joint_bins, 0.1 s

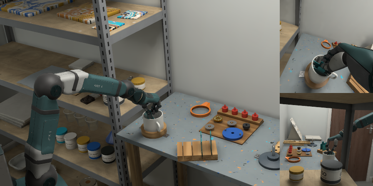R joints -15 11 108 15 26, 611 178 109, 11 30 -95, 99 -9 8, 2, tips 16 38 125, 24 55 125, 7 55 126. Torso joints 478. Base. Camera -123 -1326 1074, 37 81 -46, 88 -46 -10

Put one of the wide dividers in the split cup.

128 128 127 129 128 34 128 127 128 128 128 128 128 128 128 128 128 128 128
